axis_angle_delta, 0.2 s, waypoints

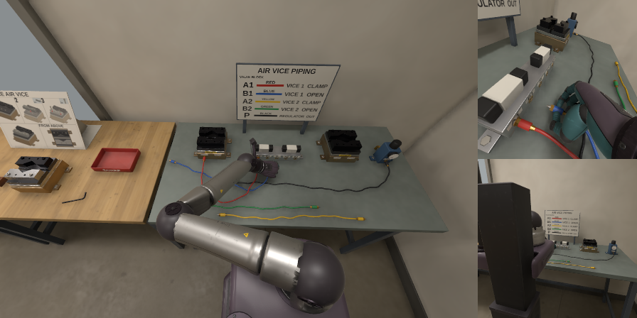R 540 29 18, 39 0 -92, 0 -100 0, 2, tips 18 34 106, 18 58 108, 6 45 62, -10 44 55, -22 42 51. Base. Head 2 54. Camera 15 158 822, 59 2 -81, 3 -100 0

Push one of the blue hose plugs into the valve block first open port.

position: 1.4 -0.1 -0.2; rotation: 0.16 0.89 -0.43 2.3; gripper: 0.0; thumb: 0.1 0.8 -0.3; index: 0.1 -0.7 -0.4; middle: 0.0 0.0 0.0; ring: 0.0 -0.1 0.1; little: 0.0 0.0 0.0
